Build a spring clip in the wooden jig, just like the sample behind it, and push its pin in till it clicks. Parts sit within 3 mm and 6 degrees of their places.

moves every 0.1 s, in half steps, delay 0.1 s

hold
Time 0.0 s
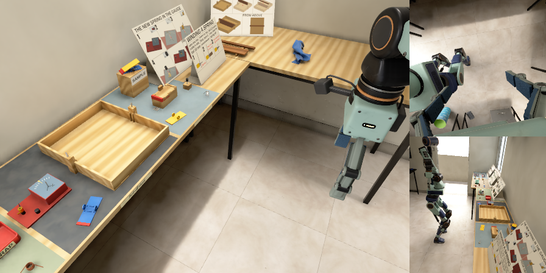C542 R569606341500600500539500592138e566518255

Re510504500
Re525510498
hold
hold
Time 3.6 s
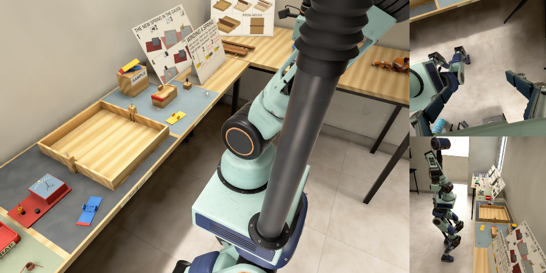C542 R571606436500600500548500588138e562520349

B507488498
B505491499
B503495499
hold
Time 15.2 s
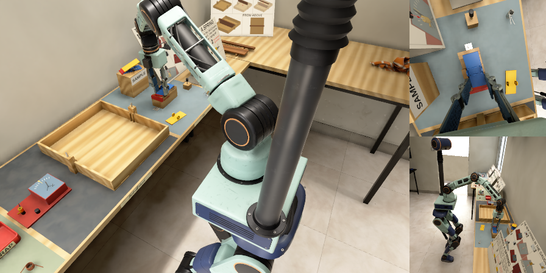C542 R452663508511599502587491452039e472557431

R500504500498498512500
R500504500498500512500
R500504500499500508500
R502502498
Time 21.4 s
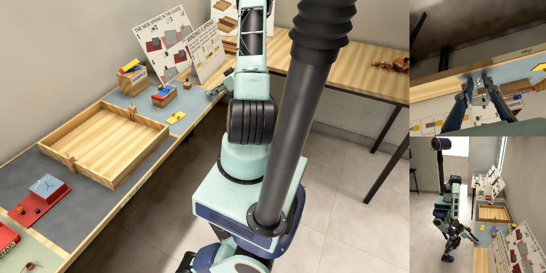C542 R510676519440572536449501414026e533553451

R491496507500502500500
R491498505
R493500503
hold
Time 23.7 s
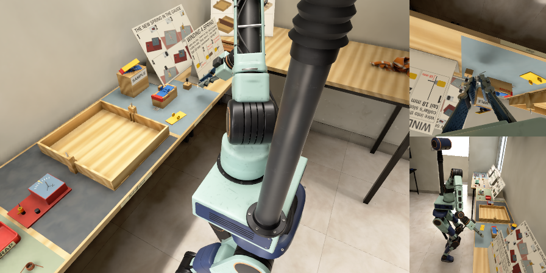C542 R498660519440571536497544410014e527540441

R453480491553434470500
R455488491553436470500
R455496491555436470500
R453498489555436470500
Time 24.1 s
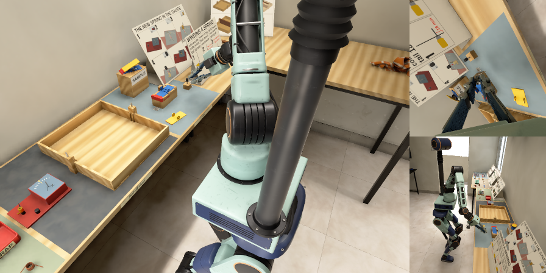C542 R488655516439571535549568445014e524536437

R455500489555436468500
R453500489553436470500
R453500489555436470500
R453500489555436470500
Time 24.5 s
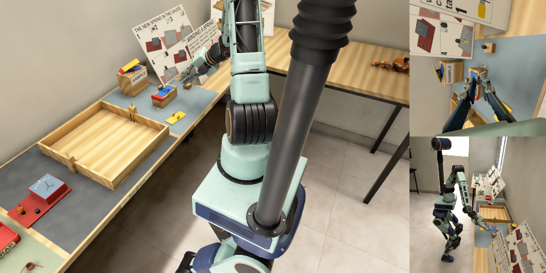C542 R478655514439571534577563507014e521536436

R455500489555434470500
R455500489555436470500
R457500489551442473500
R463500490544450476500
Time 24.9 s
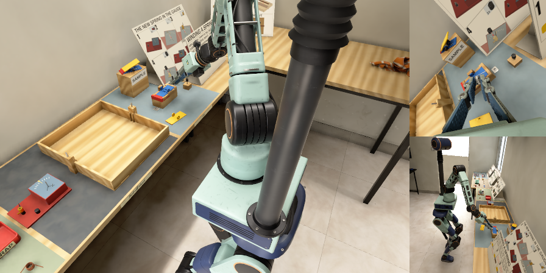C542 R468655512438571533570530565014e518535435

R473506494533462483500
R484514496520476489500
R494512499511490496500
hold
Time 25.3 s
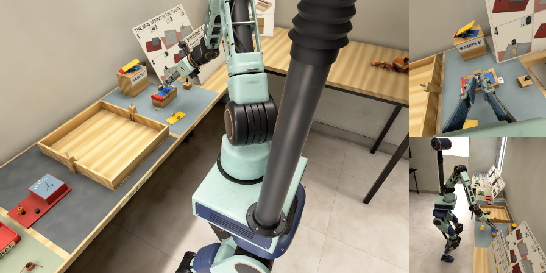C542 R462656510438572533549502587014e516536436

R500500500500500500500
hold
R500500500
hold
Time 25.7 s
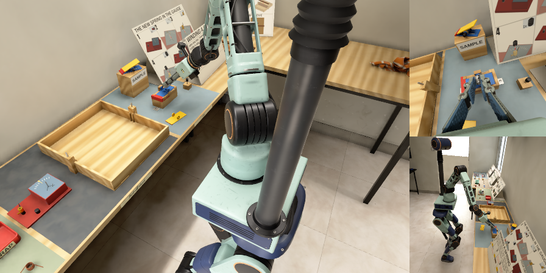C542 R461657510438571533548501588014e516536436

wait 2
R498502502
R495506503500500502500
R493508505
R493508505
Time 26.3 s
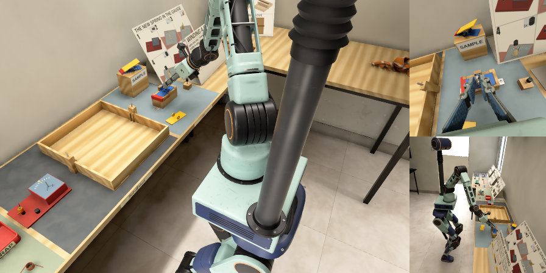C542 R461658511438571533548502588014e516537437

R496508501
R498510500
R500510500
R500510500
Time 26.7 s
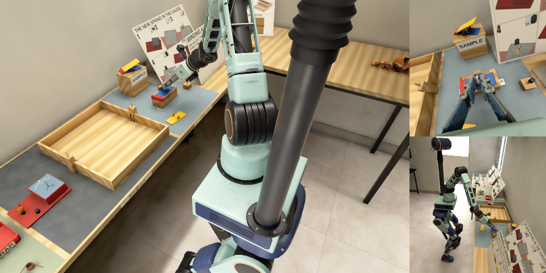C542 R460660511437571533548501588014e515538438

R500510500
R500510500
R502508502
R502506500
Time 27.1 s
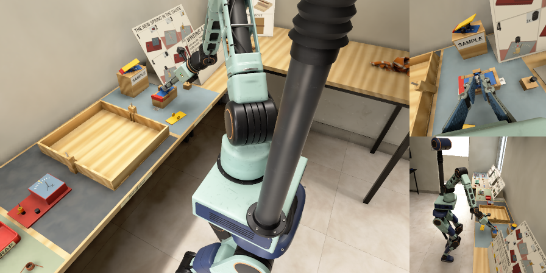C542 R460662511437571533548501588014e515540440

R500506500
R500506500
R500506500
R500500500
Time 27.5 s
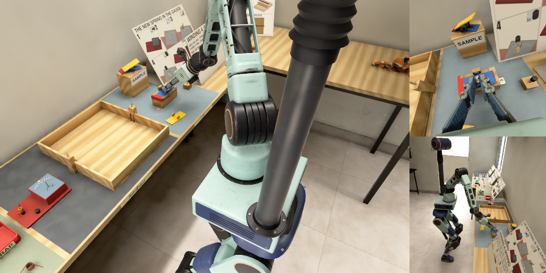C542 R460663511437570533548501588014e515541440

hold
hold
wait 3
R500500500500500500510
R500500500500500500509
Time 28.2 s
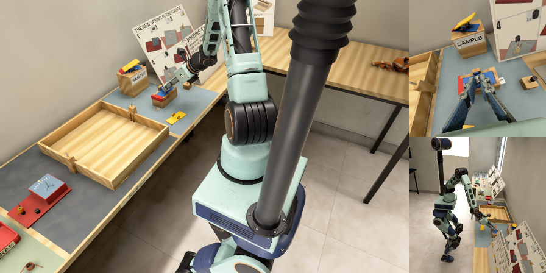C542 R460663511437571533548501588014e515540440

hold
hold
hold
hold
R507494497
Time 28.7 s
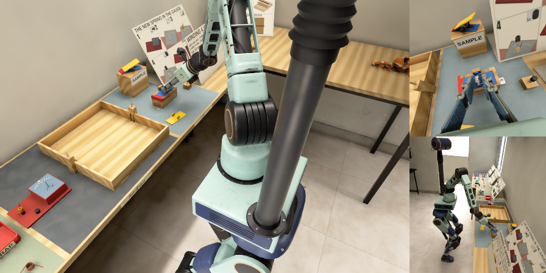C542 R460663511437571533548501588024e515540440

R513486492
R518476491496502501500
R516472490488504502500
R514478488473512504500
